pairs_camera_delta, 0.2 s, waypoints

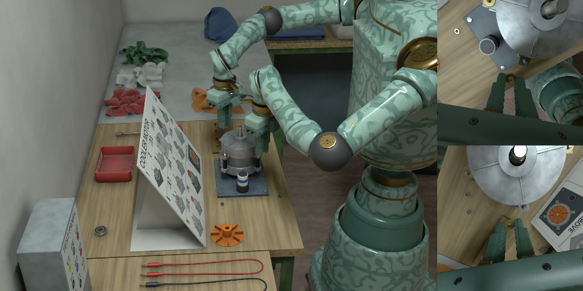R 19 -69 1630, 1 85 52, -66 40 -63, 15. L 122 11 1501, 0 84 54, 66 -40 63, 15. Base. Camera 946, -1 -85 -53

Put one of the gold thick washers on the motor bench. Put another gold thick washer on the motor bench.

R: position x=+14 y=-16 z=+38 rotation rx=+0.5 ry=-0.5 rz=-0.4 grip=-5 | L: position x=+8 y=+27 z=-30 rotation rx=-0.2 ry=+0.1 rz=-0.2 grip=-5 | base forward=+0 left=+0 turn_left=+0.0
